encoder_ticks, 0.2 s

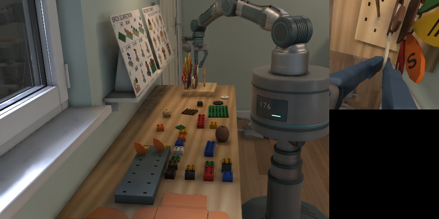R joints 106 71 44 6 71 36, -154 -708 117, 12 7 -99, 58 -81 1, 4. Torso joints 193. Base. Camera 1433 776 569, -63 -71 -31, -74 67 -4
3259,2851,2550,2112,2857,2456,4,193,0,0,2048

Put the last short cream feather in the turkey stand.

3259,2848,2555,2112,2854,2456,0,193,0,0,2048
